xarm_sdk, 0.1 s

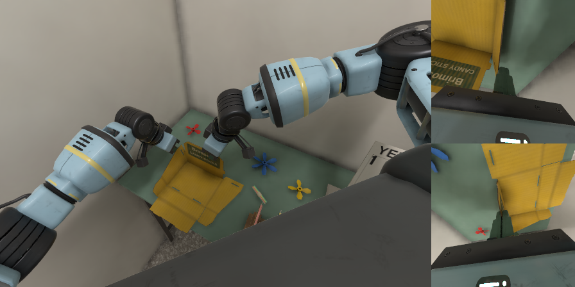R 477 -150 115, 21 16 -97, -63 78 -1, 1. L 583 -43 72, 22 -36 -91, 79 61 -5, 0. Base. Head -21 50. Camera 133 -28 597, 61 -23 -76, -36 -93 0
right.set_servo_cartesian([476.6, -150.4, 114.9, -179.7, 15.2, -141.0])
right.set_gripper_position(8)
left.set_servo_cartesian([582.7, -43.3, 71.7, -176.7, 25.0, 129.3])
left.set_gripper_position(0)
base.move(0.0, 0.0, 0.0)
head.move(-20.9, 49.6)

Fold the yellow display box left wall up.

right.set_servo_cartesian([477.7, -150.7, 112.0, -179.9, 15.2, -141.1])
right.set_gripper_position(0)
left.set_servo_cartesian([567.1, -50.8, 64.9, -170.8, 24.7, 129.2])
base.move(0.0, 0.1, 0.0)
